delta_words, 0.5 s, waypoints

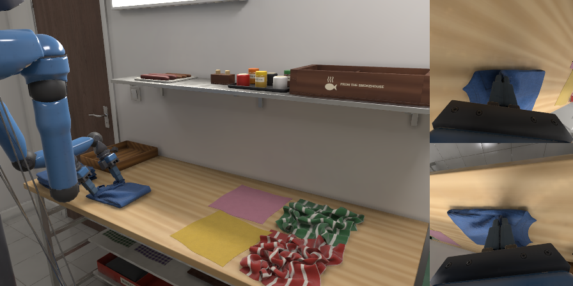R -568 680 1453, 47 87 14, -78 34 53, 6. L -487 680 1593, 48 87 -13, 74 -48 -47, 3. Base. Camera 724, -1 30 95, 100 2 0

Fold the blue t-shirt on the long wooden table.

R left 2 down 5 away 2 tipaway 3 ccw 1 tipleft 5 open 12 L left 3 down 4 away 2 tipaway 1 tipleft 5 open 19 B500500500
